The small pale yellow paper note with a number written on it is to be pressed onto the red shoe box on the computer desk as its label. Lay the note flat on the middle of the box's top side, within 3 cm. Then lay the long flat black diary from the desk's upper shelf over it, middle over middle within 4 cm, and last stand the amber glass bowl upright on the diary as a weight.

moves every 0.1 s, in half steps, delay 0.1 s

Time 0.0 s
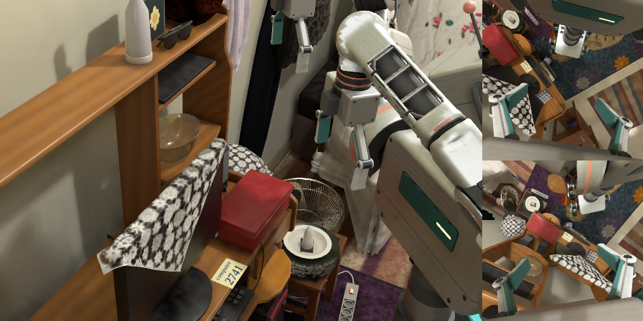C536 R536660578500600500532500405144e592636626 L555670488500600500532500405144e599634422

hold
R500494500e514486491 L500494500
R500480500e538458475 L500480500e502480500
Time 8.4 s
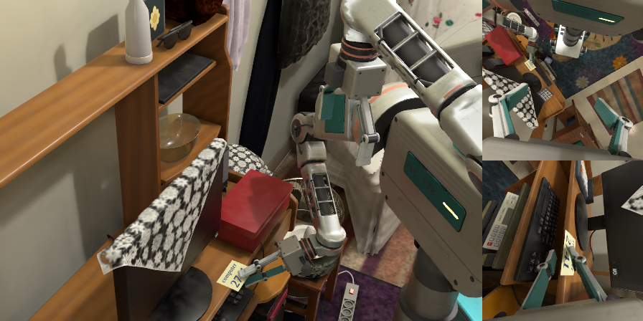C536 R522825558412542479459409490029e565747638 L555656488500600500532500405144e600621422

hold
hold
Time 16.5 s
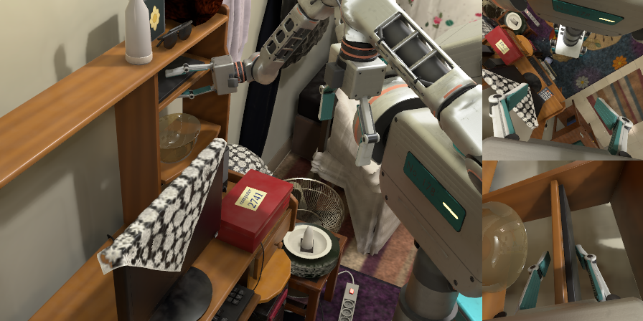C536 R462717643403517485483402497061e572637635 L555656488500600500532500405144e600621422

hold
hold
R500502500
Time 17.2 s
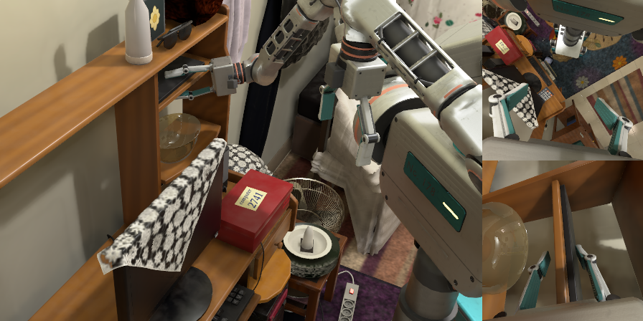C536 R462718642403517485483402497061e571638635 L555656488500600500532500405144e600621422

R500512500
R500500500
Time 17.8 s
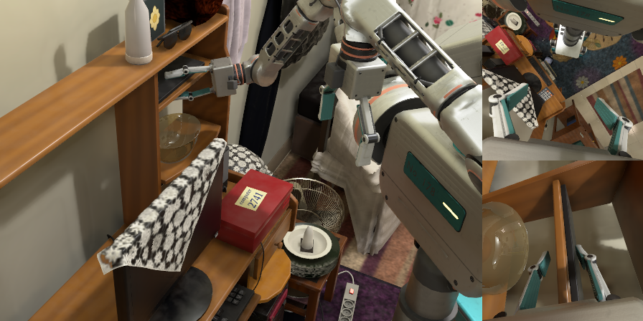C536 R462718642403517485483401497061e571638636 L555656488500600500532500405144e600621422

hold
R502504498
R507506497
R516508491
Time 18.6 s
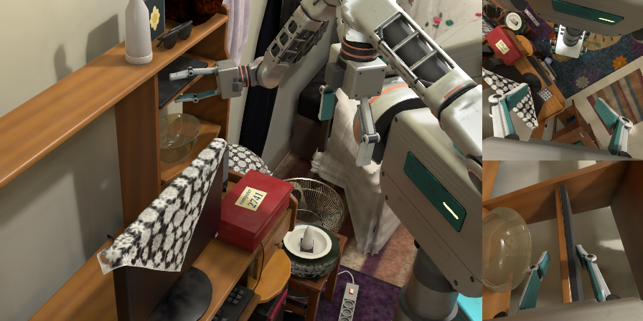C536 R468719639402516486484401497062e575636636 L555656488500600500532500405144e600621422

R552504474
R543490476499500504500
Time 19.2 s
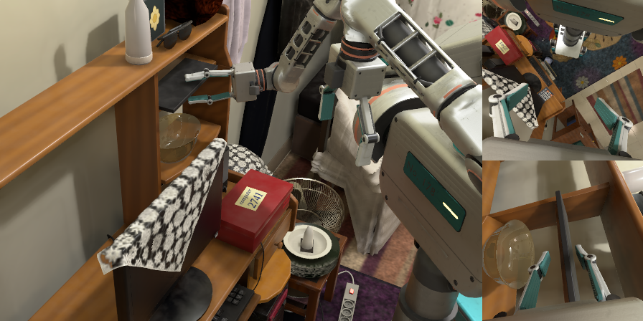C536 R478714634402509485491400499046e582634637 L555656488500600500532500405144e600621422

hold
hold
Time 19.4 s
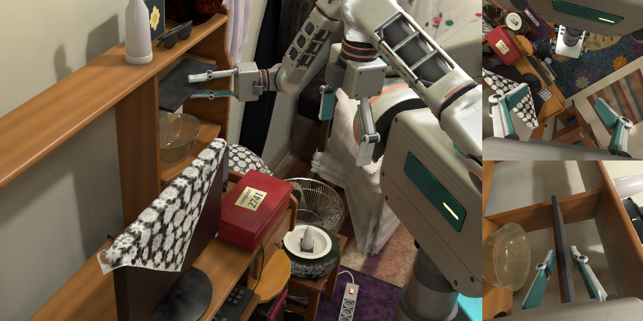C536 R479713634401506485494400499037e583634637 L555656488500600500532500405144e600621422

R500500498500500502463
hold
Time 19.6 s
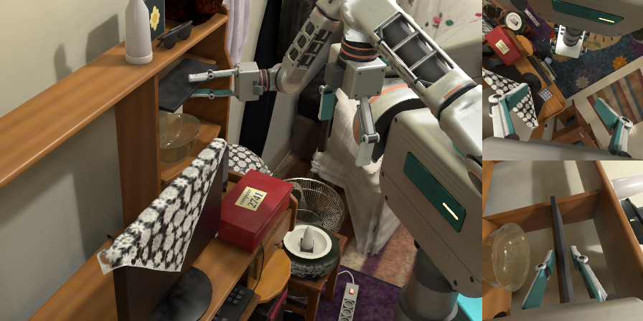C536 R479712634401506485495400499024e583635637 L555656488500600500532500405144e600621422

hold
hold
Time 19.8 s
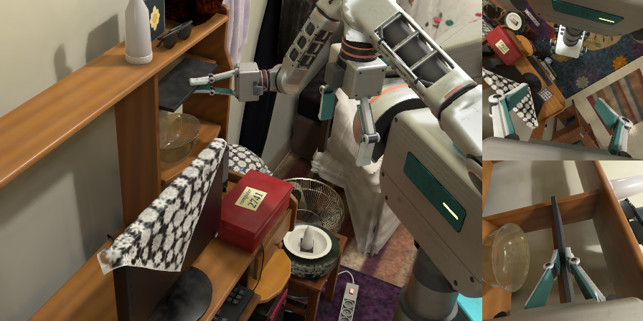C536 R479713634401505485495400499012e583635638 L555656488500600500532500405144e600621422

hold
hold
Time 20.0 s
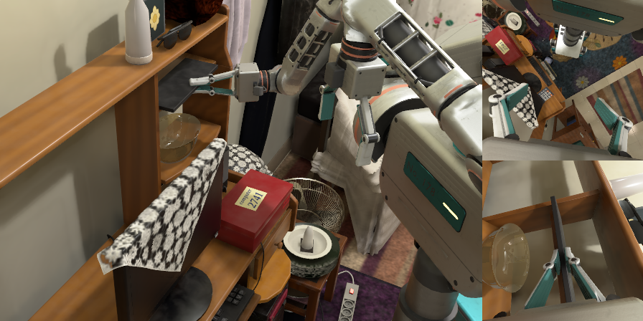C536 R479713634401504485496400500012e583635638 L555656488500600500532500405144e600621422

R509486496502500500500
R520476492503500505500
R544474484509502516500
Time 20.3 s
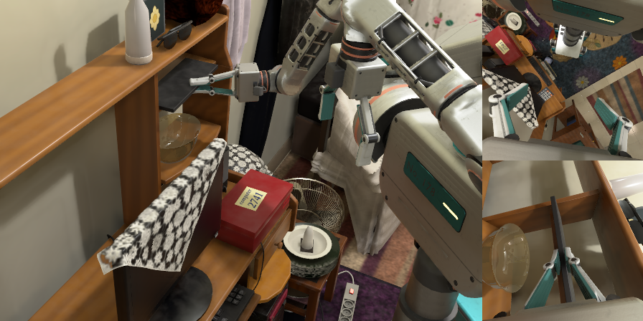C536 R479712633401505485495400499011e584634637 L555656488500600500532500405144e600621423

R563480478512504531500
R580492475514506542500
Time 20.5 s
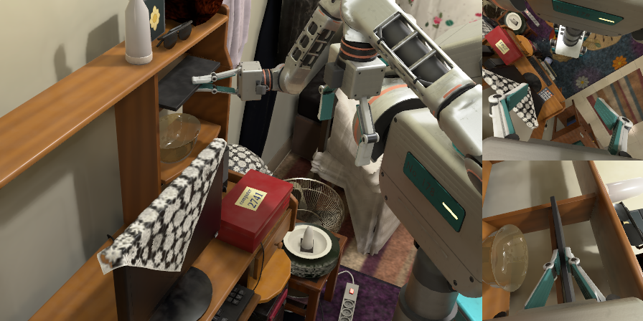C536 R483710632401501486500400497011e588635639 L555656487500600500532500405144e600621423

R584500476515506546500
R587512480517504546500
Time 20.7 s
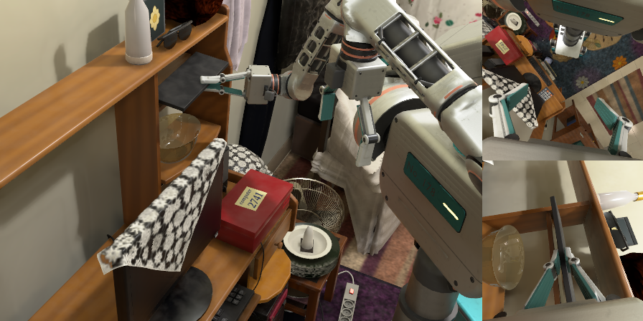C536 R490709630401490487511401492011e592642645 L555656488500600500532500405144e600621422

R591524485519504547500
R593538492521504547500
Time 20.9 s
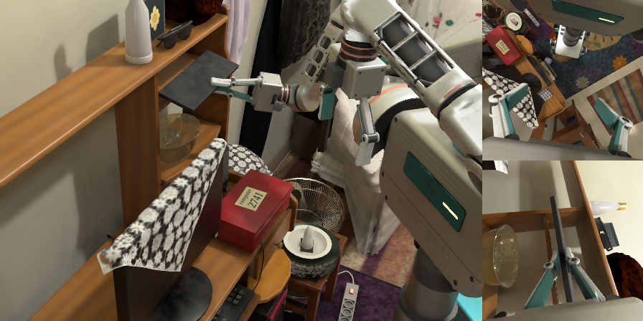C536 R497710629403478488524404487011e595651652 L555656488500600500532500405144e600621422

R597554495520506543500
R595576496513504529500
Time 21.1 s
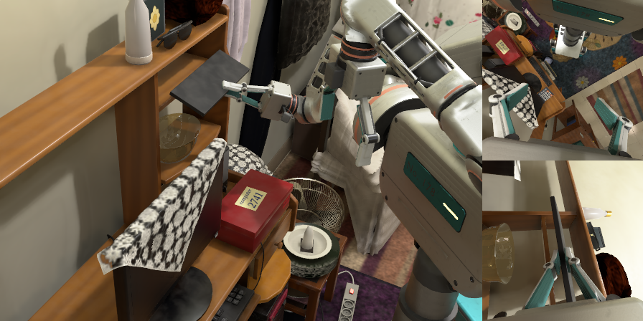C536 R505713628407466487536409481011e597662657 L555656488500600500532500405144e600621422

R589596493504504513500
R575612490493502493500
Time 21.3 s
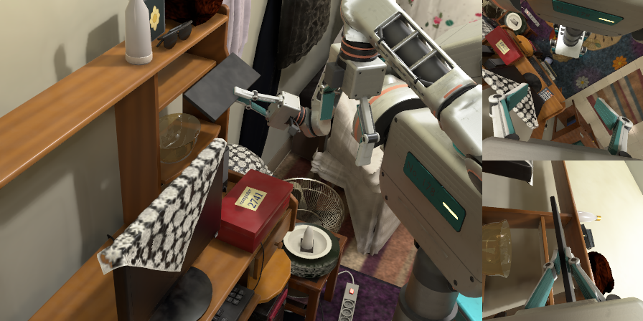C536 R511717628409460487542412477011e597667659 L555656488500600500532500405144e600621422

R564620488487502475500
R551624488481502464500
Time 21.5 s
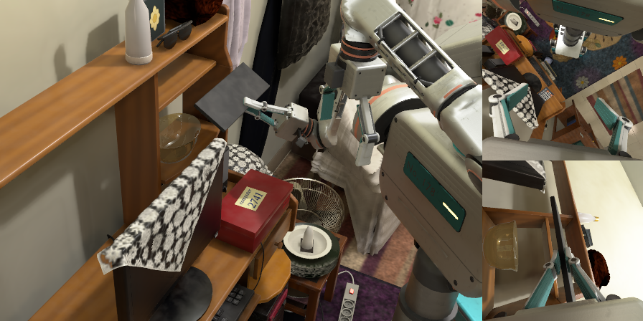C536 R518726628409459489542412478011e595674661 L555656488500600500532500405144e600621422

R548624485478500457500
R542620482478500455500
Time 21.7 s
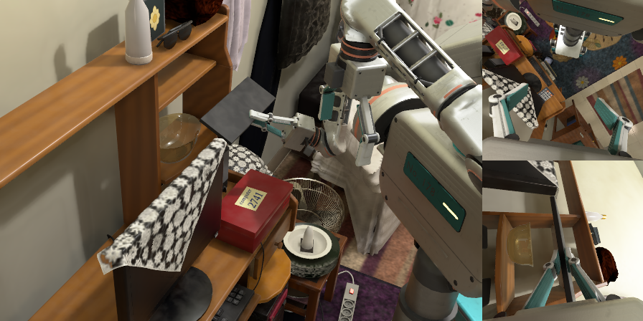C536 R522736627406468491533407482011e592678662 L555656488500600500532500405144e600621422

R540618481478500455500
R537614479478502455500
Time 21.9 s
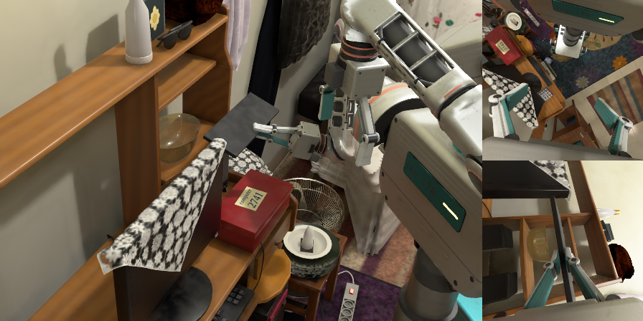C536 R526748625402482493518402490011e587682662 L555656488500600500532500405144e600621422

R535610476476502457500
R534608472476502457500
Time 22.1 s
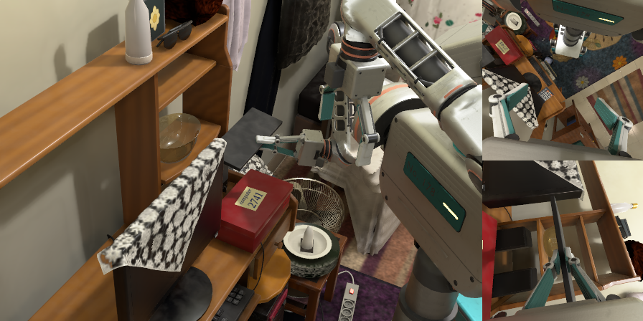C536 R529755624401492494509401494011e586684661 L555656488500600500532500405144e600621422

R532606472476500457500
R525602474479500461500
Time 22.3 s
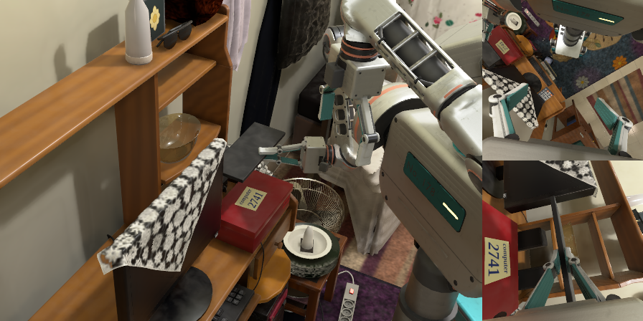C536 R532767621400507495493400503011e582689661 L555656488500600500532500405144e600621422

R516596479482500466500
R503586482485500473500
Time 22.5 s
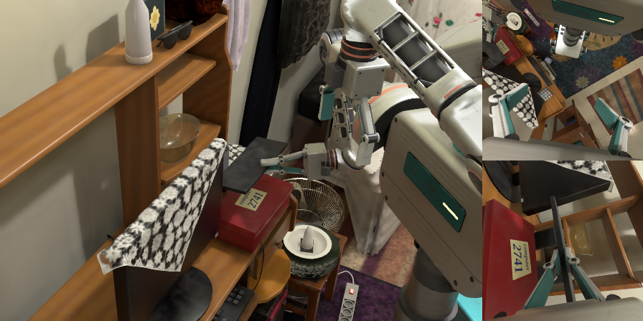C536 R534775619402517494482402509011e580691661 L555656488500600500532500405144e600621422

R495578485488500477500
R492564488491500482500
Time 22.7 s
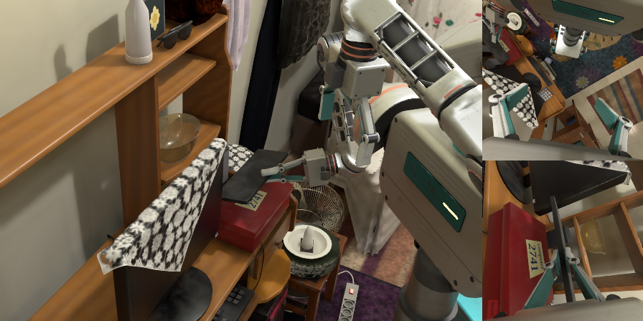C536 R535781618403523493476404512011e579693661 L555656488500600500532500405144e600621422

R492550490494500487500
R495532495
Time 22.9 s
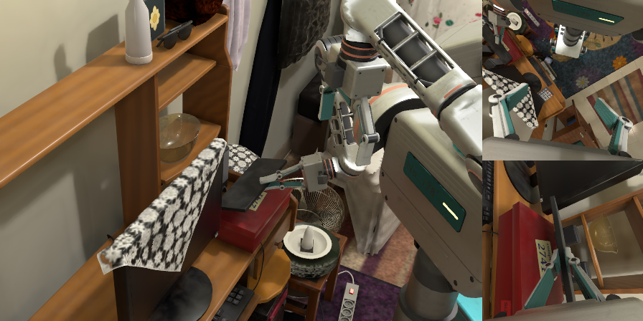C536 R534787617404528493471406515011e578695660 L555656488500600500532500405144e600621422

hold
hold
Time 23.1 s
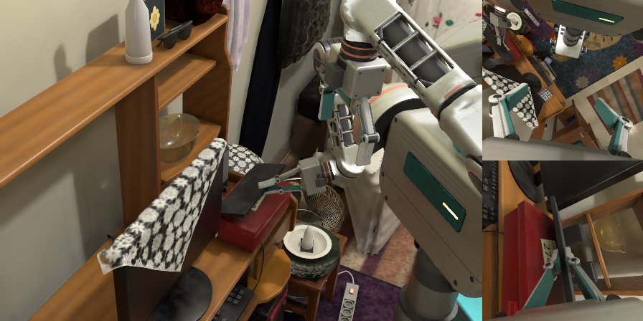C536 R533790617405531493468407516011e577697660 L555656488500600500532500405144e600621422

hold
hold
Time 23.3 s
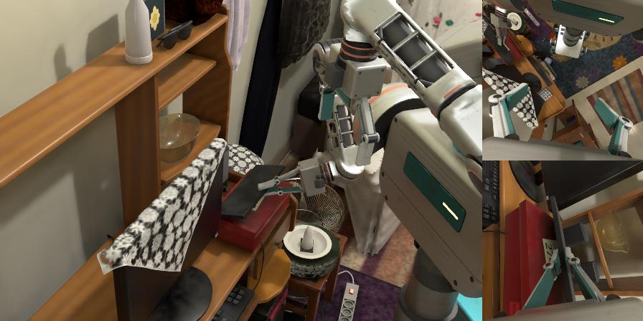C536 R533791616405532492467407516011e577697660 L555656488500600500532500405144e600621422

R500504500500498502500
R498508502496498499531
R495510503490498488500
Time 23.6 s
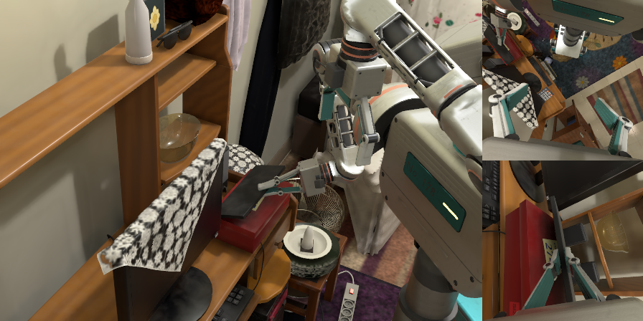C536 R533791616405532492467407517011e577698660 L555656488500600500532500405144e600621422

R493506505483500474500
R493502505479500461500e540408504
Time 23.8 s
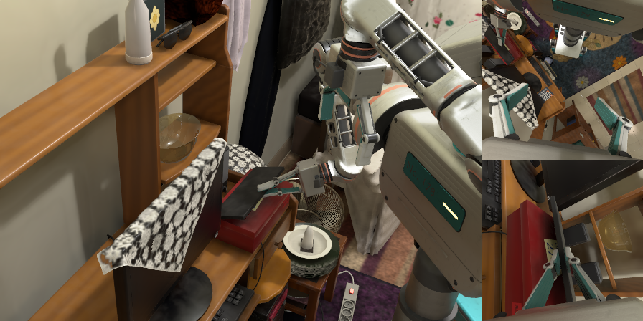C536 R533792617407536490463409520028e578694660 L555656488500600500532500405144e600621423

R498500500478500459500
R527498487484500468500
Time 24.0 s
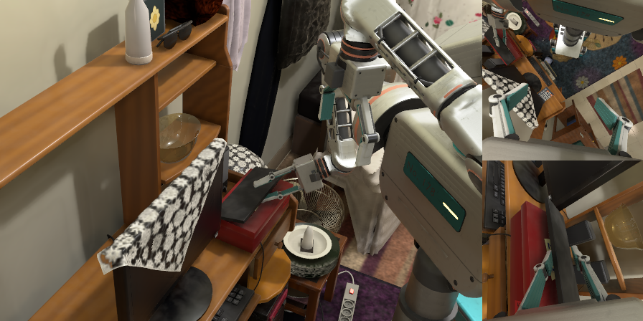C536 R532792617412546488452416525043e582686661 L555656488500600500532500405144e600621422

R556500472
R561498469500500500500
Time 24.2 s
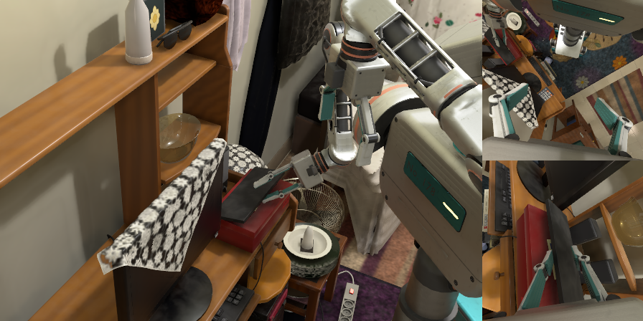C536 R536792615416552486447420528043e583682661 L555656488500600500532500405144e600621422

R546496474507500514500
R525496485
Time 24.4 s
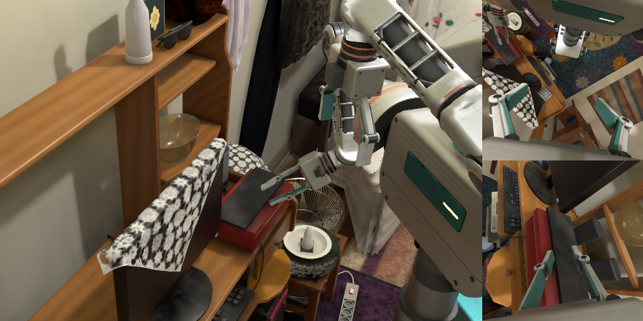C536 R540792613414550487449419527043e582686661 L555656488500600500532500405144e600621422

R511498494504500509500
hold
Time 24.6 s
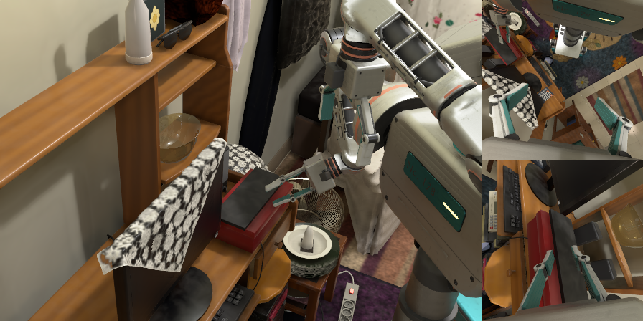C536 R541792612413547488451417526043e581689661 L555656488500600500532500405144e600621422

hold
hold
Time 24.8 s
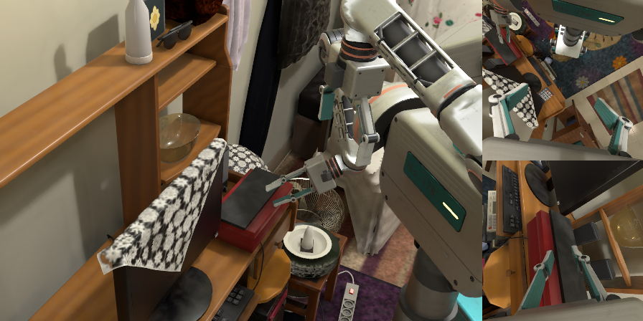C536 R542791612412547488452416526043e581689661 L555656488500600500532500405144e600621422

hold
R498488512
R497472526
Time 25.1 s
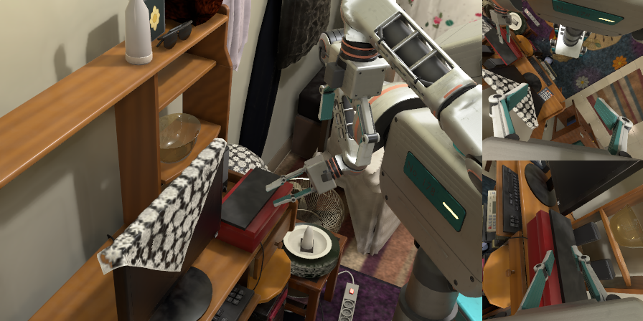C536 R542791612412547488452416526043e581689661 L555656488500600500532500405144e600621422

R493448547
R490428563
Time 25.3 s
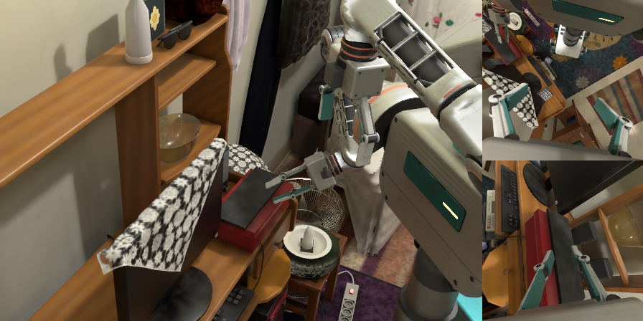C536 R541788616412547488452416526043e583683661 L555656488500600500532500405144e600621422

R472410570503498496500
R455400564504496491500
